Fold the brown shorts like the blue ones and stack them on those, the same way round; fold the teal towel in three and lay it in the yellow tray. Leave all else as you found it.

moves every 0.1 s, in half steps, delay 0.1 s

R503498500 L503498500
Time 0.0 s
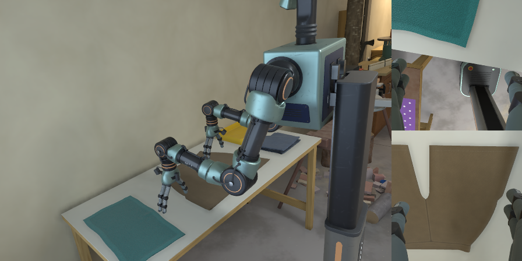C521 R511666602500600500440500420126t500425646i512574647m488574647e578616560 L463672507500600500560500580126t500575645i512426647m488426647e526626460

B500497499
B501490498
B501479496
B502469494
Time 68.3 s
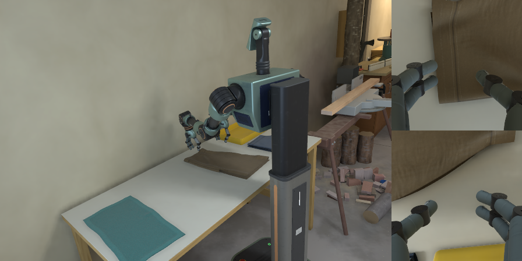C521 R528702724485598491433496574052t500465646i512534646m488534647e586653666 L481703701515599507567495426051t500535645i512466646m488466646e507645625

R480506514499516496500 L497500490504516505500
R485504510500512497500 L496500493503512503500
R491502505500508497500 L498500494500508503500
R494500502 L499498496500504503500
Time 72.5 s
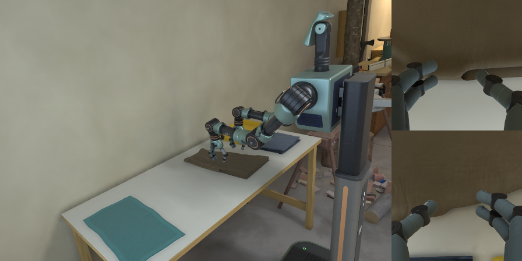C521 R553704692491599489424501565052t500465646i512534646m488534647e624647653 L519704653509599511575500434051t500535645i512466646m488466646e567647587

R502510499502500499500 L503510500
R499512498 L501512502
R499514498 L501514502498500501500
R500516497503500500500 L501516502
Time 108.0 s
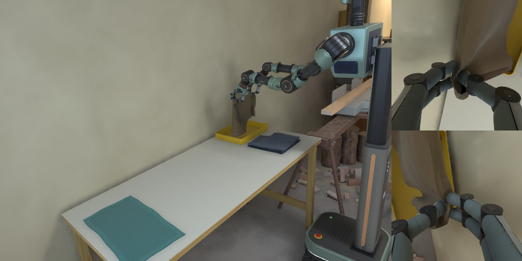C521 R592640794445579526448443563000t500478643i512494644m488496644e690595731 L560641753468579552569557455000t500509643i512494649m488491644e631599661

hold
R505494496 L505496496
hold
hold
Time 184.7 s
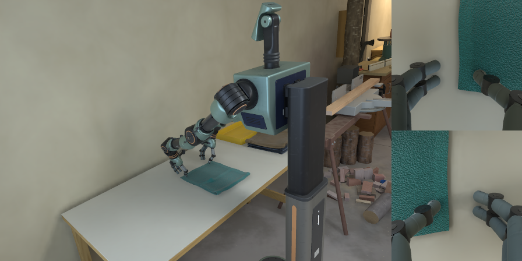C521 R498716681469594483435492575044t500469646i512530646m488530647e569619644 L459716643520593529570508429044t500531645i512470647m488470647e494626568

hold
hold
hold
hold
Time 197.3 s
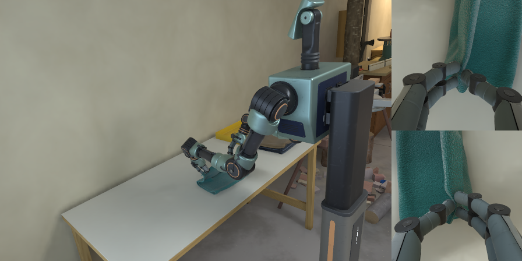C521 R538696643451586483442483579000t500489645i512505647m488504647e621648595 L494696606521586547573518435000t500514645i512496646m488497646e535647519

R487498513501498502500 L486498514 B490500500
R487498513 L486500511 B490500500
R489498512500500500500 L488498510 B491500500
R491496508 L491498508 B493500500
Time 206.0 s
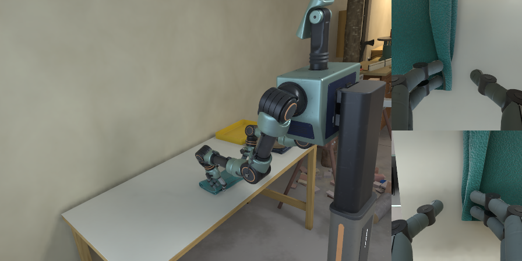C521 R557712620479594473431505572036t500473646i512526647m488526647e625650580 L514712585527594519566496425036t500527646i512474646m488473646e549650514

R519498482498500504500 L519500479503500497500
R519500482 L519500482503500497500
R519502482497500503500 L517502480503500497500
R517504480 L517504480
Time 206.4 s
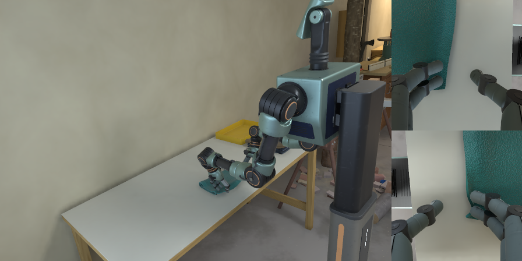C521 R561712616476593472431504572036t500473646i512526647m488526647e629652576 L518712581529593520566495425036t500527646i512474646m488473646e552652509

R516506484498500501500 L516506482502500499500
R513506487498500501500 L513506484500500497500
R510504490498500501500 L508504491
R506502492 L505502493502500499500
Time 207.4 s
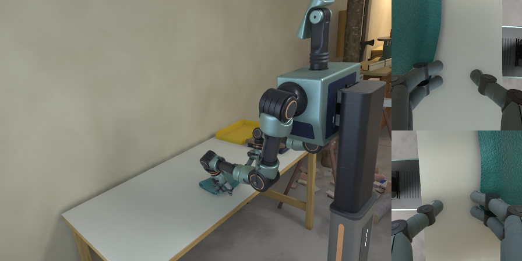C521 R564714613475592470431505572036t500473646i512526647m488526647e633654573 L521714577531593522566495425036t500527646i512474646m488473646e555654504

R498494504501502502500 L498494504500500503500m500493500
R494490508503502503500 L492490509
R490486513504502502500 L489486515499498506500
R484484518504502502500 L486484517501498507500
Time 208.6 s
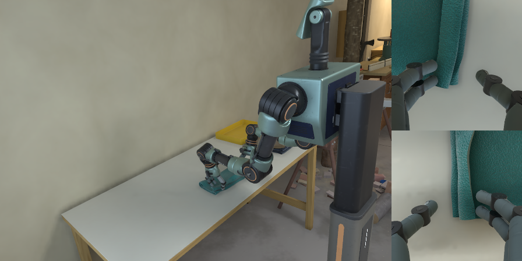C521 R554711625474594480433497574052t500465646i512534647m488534647e626650579 L511710589519596521568502427051t500535646i512466646m488466646e551650515

R486502517507502496500 L484502518498500507500
R487506513509500498500 L489506512498500507500
R491514508506500498500 L492512509498500507500
R495520504504500499500 L497520505
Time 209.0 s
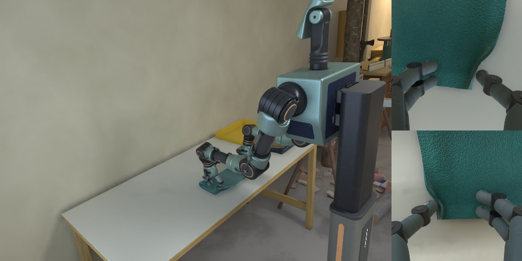C521 R550712628475596485433495574052t500465646i512534647m488534647e622648582 L507712592514597520568505427051t500535646i512466646m488466646e549647519

R498522504503500497500 L497524505497500503500
R498518501 L498520501
R500510500503500500500 L499510498
R502504499 L500504497500498503500
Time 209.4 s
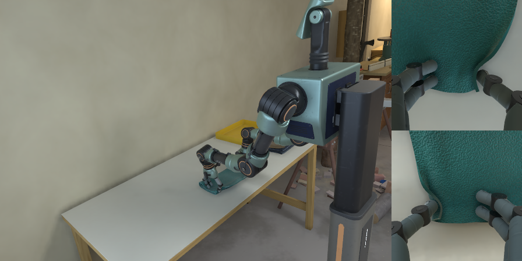C521 R549716629477596486433494574051t500465646i512534647m488533646e620647583 L506717594513598518568505427051t500535646i512466646m488466646e547646521

hold
R502502499 L502500499500500500500
hold
hold
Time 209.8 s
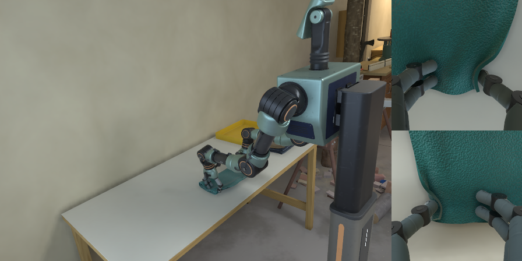C521 R549717629476596487433493574051t500465646i512534647m488533646e620648583 L506717594511598518568506427051t500535646i512466646m488466646e548646521

Rm500502501
R503500497
R505496496 L502496496m500499501
R505492493497500500500 L505490493502500499500
R506484492494500502500 L506482492
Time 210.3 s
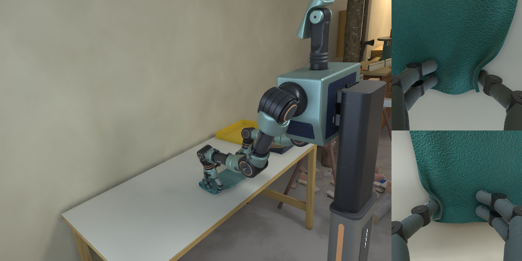C521 R550716629476596487433494574052t500465646i512534647m488534647e621648582 L506716593512598518568505427052t500535646i512466646m488465647e548646521

R508474494494500505500 L506474492502500496500
R506468495495500504500 L505468496503500495500m500501500
R502468499495500504500m500499499 L502468499
R497468505 L495468504502500499500
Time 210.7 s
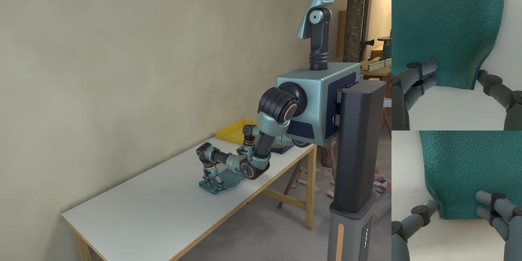C521 R551711628474595483433495574052t500465646i512534647m488535647e622649582 L507711592514597520569505427052t500535646i512466646m488465647e549648519

R492470512498500501500 L492470509502500499500
R487480513 L487478513
R487490513 L487490513
R484496516502500499500 L486496517
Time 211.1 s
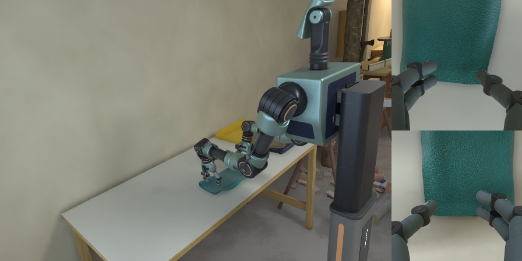C521 R548706630473595482433495574052t500465646i512534647m488534646e621648584 L505706595515597521569505427052t500535646i512466646m488465647e547646520

R481498518503500497500 L483498520
R484498516503500497500 L486498517498500501500
R490496510 L490498510
L497496505
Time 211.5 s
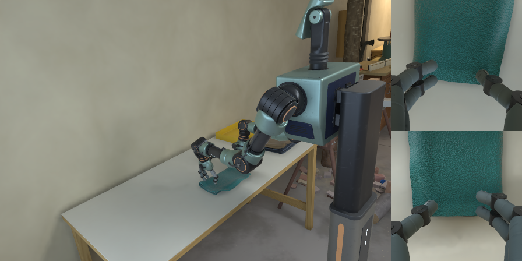C521 R545706634475595483433495574052t500465646i512534647m488534646e617645588 L502706598515597520569505427052t500535646i512466646m488465647e543643524

R502498499
hold
hold
R503500497502500499500 L505502496
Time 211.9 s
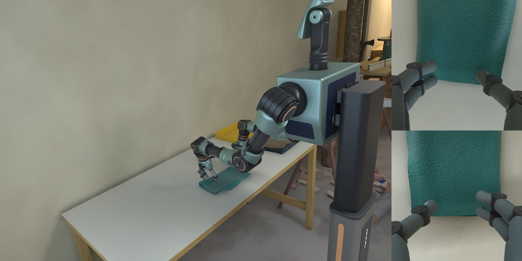C521 R545706634475595484433495574052t500465646i512534647m488534646e617644589 L501706599514597520569505427052t500535646i512466646m488465647e542643525

R505504493 L508506494
R510510490 L511510491500500503500
R513516487503500500500 L513514487498500504500
R512518490 L511516488
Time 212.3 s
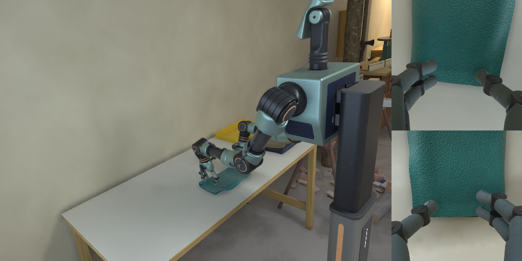C521 R546708633475596484433495574052t500465646i512534647m488534646e617645587 L503708598514597520569505427052t500535646i512466646m488465647e544644524

R511518488 L510520490497500503500
R509520492502500499500 L508522491497500503500
R508520494 L508520494497500503500
R505520493502500499500 L508520494498500504500
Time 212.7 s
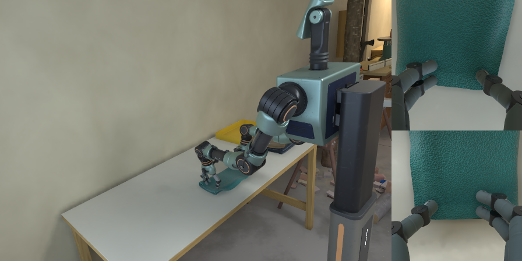C521 R548713632476596486433494574052t500465646i512534647m488534646e619646585 L504713596512598518568505427052t500535646i512466646m488465647e546645523

R506522492 L508520494498500504500
R505516496502500499500 L505516496497500503500
R505510496 L502512496m500501499
R502506499 L502508496498500501500
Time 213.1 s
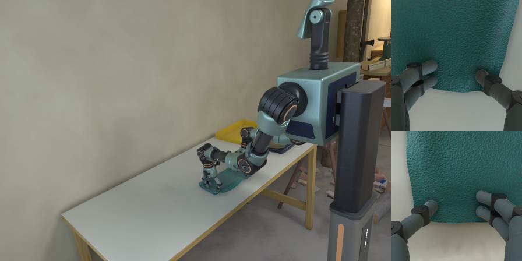C521 R548717631476596487433494574052t500465646i512534647m488534646e619647585 L505716595510598516568505427051t500534645i512466646m488465647e547645523

hold
Rt500499500m500500501 Lt500502500
hold
Rt500504500i500496500m500496501 Lt500497500i500504500m500504500
Rt500505500i500495500m500495500 Lt500496500i500505500m500505500
Ri500495500m500495500
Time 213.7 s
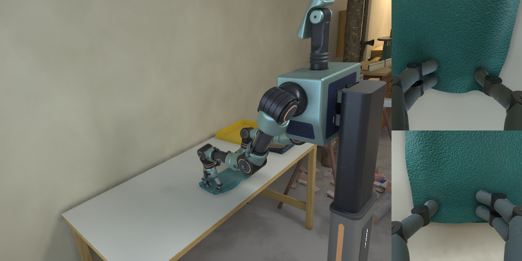C521 R548717631476596487433494574051t500466645i512533647m488534647e619646585 L505717595509598516568505427050t500534645i512467646m488465646e547645523

Rt500505500i500495500m500495500 Lt500496500i500505500m500505500
Rt500505500i500495500m500495500 Lt500496500i500505500m500505500
Rt500505500i500495500m500495500 Lt500496500i500505500
Rt500505500i500495500m500495500 Lt500496500i500505500m500505500
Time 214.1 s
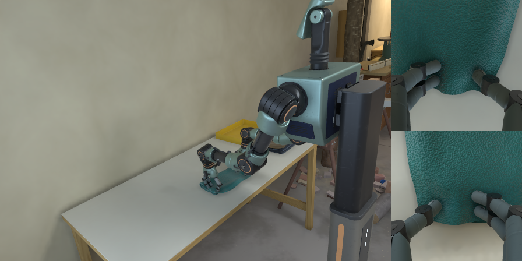C521 R548717631476596487433494574041t500471646i512527647m488531647e619647585 L505717595509598516568505427042t500530645i512472647m488469646e547645523

Rt500505500i500495500m500495500 Lt500496500i500505500
Rt500505500i500495500m500494500 Lt500496500i500505500m500505500
Rt500505500i500495500 Lt500496500i500505500m500505500
Rt500505500i500495500m500494500 Lt500496500i500505500
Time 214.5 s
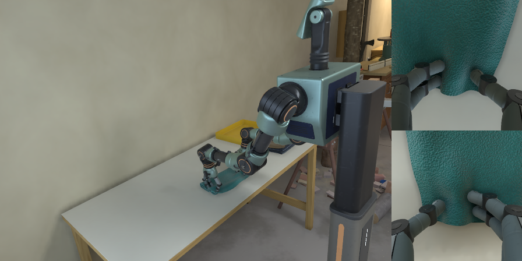C521 R548717631476596487433494574032t500476646i512522647m488529647e619647585 L505717595509598516568505427035t500527645i512476647m488472646e547645523

Rt500505500i500495500m500494500 Lt500495500i500506500m500505500
Rt500506500i500494500m500494500 Li500506500m500505500
Rt500506500i500494500m500494500 Lt500495500i500506499m500505500
Rt500506499i500493499m500493499 Lt500495500i500506499m500505500
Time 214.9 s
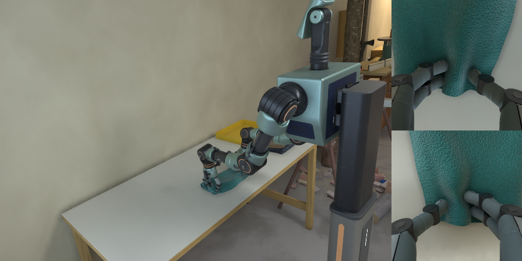C521 R548717631476596487433493574024t500481646i512518647m488526647e619647585 L505717595509598516568505427027t500524646i512481647m488476647e547645523

Rt500507499i500493499m500493499 Lt500495500i500506500m500505500
Rt500505499i500492499m500493499 Lt500494500m500505500
Rt500502499 Lt500498500i500506500m500505500
Rt500503499i500497499m500499500 Lt500499499i500507499m500506500
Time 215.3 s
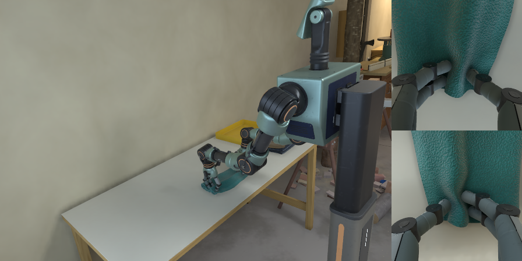C521 R548717631476596487433493574017t500484646i512514648m488522647e619647585 L505717595509598516568505427021t500521646i512485648m488480647e547645523

Rt500515494i500488495m500490497 Li500508499
Rt500527487i500479490m500480493 Li500508499m500506499
Rt500534479i500472485m500473489 Li500508499m500507499
Lt500498500i500503499
Rt500529481 Lm500506500
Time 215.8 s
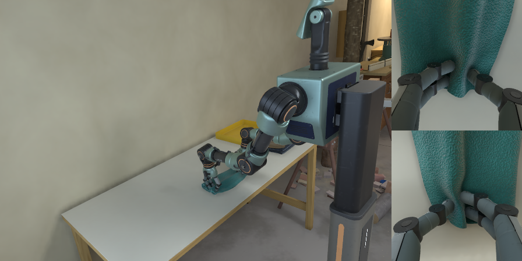C521 R548717631476596487433494574008t500489644i512512647m488516645e619647585 L505717595509598516568506427018t500523646i512490648m488484647e547645523

Rt500529482 Lt500498499m500506499
Lt500497499i500504499m500503499
Lt500484494i500514494m500511495
Lt500473488i500522489m500520490
L502504496t500466482i500527485m500526487
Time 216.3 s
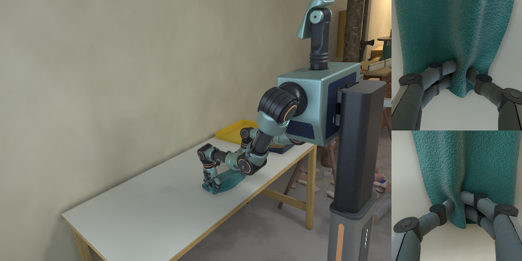C521 R548717631476596487433494574007t500490644i512511647m488516645e619647585 L505717595509598516568505427011t500519645i512493647m488488646e547645523

Lt500470484
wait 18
R503498497 L500498497
R503492497 L500494497502500499500
R501482502500500500500 L499484496
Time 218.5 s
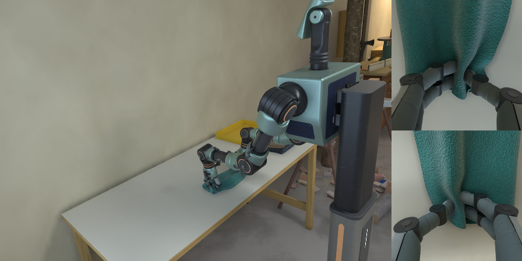C521 R548717631476596487433494574007t500490644i512511647m488515645e619647585 L505717595509598516569505427006t500516644i512493646m488492645e547645523

R500472503 L497474497503500497500
R497460503500500503500 L497462500503500497500
R494454505498500504500 L498456501506500498500
R494452508 L497454503506502498500
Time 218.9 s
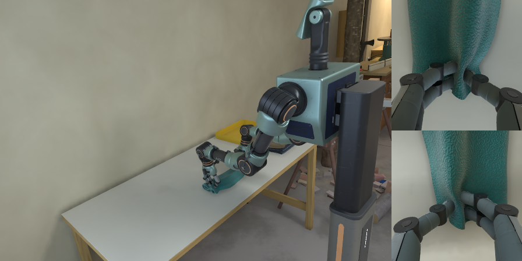C521 R548712631476596487434493574006t500490644i512511647m488515645e619647584 L505712595511598518569506428005t500516644i512494646m488492645e547645522

R492452509498500501500 L497456503505500496500
R492454509500498503500 L497456505505498496500
R490456510503494503500 L498456504506494498500
R493456514504492502500 L499456506506492501500
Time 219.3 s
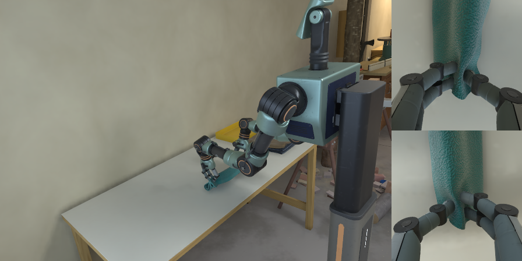C521 R546702633474595486433493574006t500490644i512511647m488515645e618646586 L504703597513597522569507428005t500516644i512494646m488492645e547645522

R491456515503492500500 L501456507506492501500
R491456518503494500500 L502456509506492501500i500526486
R491458520504494499500 L502456512504492499500
R492458522506492501500 L503458513504490499500t500472484
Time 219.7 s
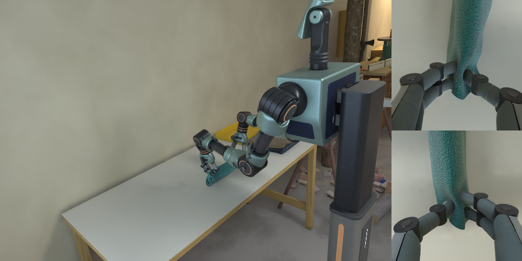C521 R544693637474596487430491571006t500490644i512511647m488515645e616643589 L504694598511596526574510433005t500516644i512494646m488492645e548646522

R494460524504492502500 L503458513504490499500
R493460526504492502500 L505458512506492501500m500521489
R492462525503492500500 L505458512506492501500
R491466523503494500500 L505464512504492499500
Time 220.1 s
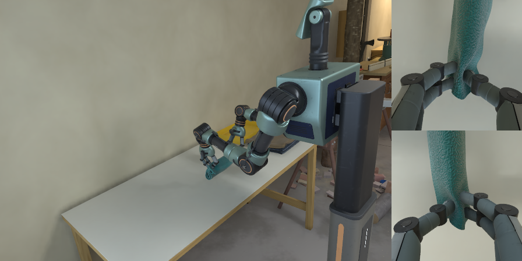C521 R542684643474596488426488566006t500490644i512511647m488515645e613640593 L504685602510595530578512439005t500515644i512494647m488492645e549645524

R494470521503496500500 L505470512504492499500i500526485
R496480514503496500500 L504478507
R499486508 L503486503503498500500
L501492502
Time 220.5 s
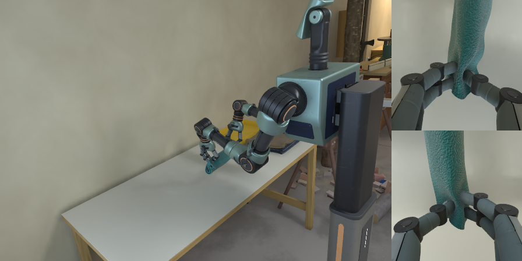C521 R540679647474596489424487564006t500490644i512511647m488515645e611636598 L505679604509594533581513443005t500515644i512494647m488492645e550644526

L502496499
hold
hold
hold
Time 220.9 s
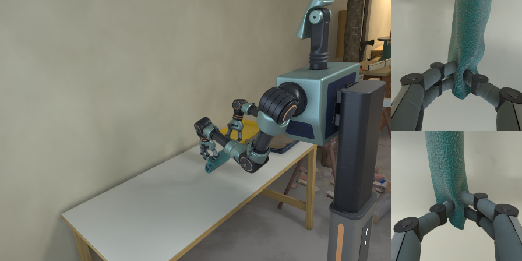C521 R540678648474596489424487563006t500490644i512511647m488515645e610636598 L505678605508594534581514443005t500515644i512494647m488492645e550644526

hold
hold
hold
hold
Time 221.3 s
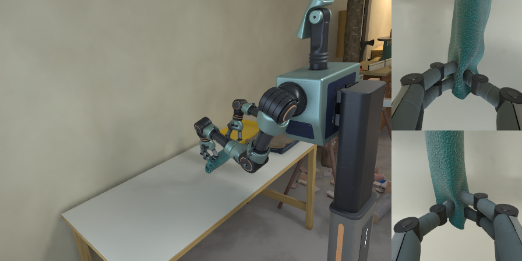C521 R540678648474596489424487563006t500490644i512511647m488515645e610636598 L505678605508594534581513443005t500515644i512494647m488492645e550644526

hold
hold
hold
hold
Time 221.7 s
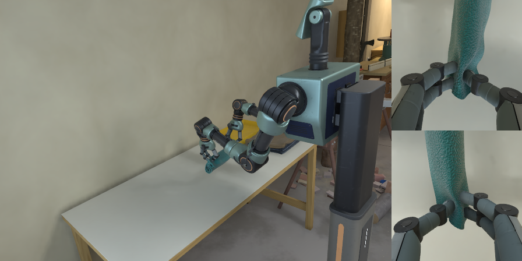C521 R540678648474596489424487563006t500490644i512511647m488515645e610636598 L505678605508594534581513443005t500515644i512494647m488492645e550644526

hold
hold
hold
hold
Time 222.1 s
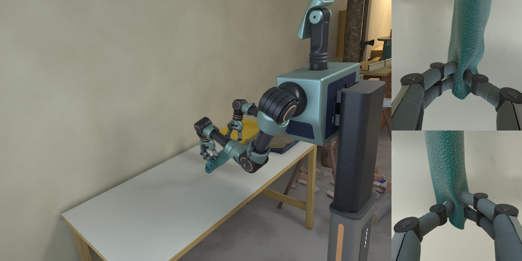C521 R540678648474596489424487563006t500490644i512511647m488515645e610636598 L505678605508594534581513443005t500515644i512494647m488492645e550644526

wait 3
B502497500
B506492499
B511486498
B516481497
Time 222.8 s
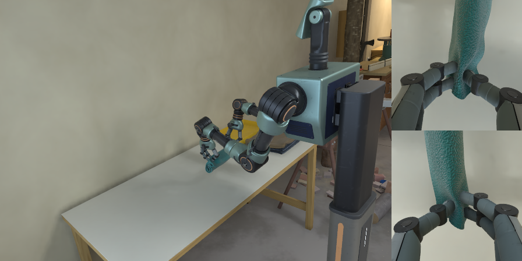C521 R540678649475596490424487563006t500490644i512511647m488515645e611636600 L505678607509593534581514443005t500515644i512494647m488492645e550644527

B520475497
B523470496
R503498500 B527465495
B531461494
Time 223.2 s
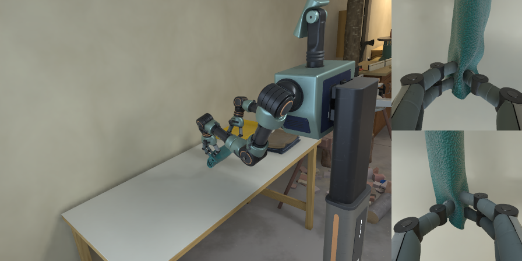C521 R544678665474596490425487564006t500490644i512511647m488515645e614636613 L508678623509594534580513442005t500515644i512494647m488492645e552644541

B534457494
B537453494
B540450493
B541447493
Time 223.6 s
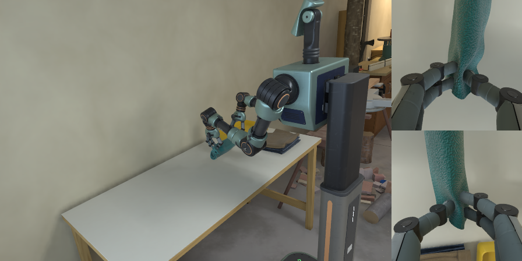C521 R551678690474596490426487566006t500490644i512511647m488515645e619636635 L515678648510594534579513441005t500515644i512494647m488492645e557644565

B543445492
B545443492
B545443492
B545442492
